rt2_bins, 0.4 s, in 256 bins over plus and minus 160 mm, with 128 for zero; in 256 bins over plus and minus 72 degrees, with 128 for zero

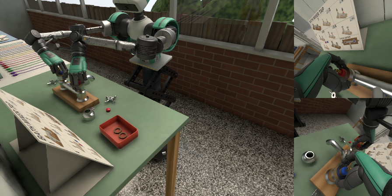R 615 -89 961, 0 0 -100, -23 97 0, 40, tips 15 16 125, 25 70 126, 7 72 127, -10 41 66, -21 39 60. L 617 92 960, 0 0 -100, -72 -69 0, 40, tips 15 -16 125, 24 -72 126, 7 -70 127, -10 -40 66, -21 -39 60. Base. Camera 943 838 1380, -61 -56 -56, -66 75 -4

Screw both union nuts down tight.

0 129 128 127 127 128 61 195 130 153 119 126 120 124 128 119 124 128 128 125 129 128 125 129 127 127 128 129 60 196 131 102 119 126 140 125 127 136 124 128 128 125 129 128 125 128 128 128
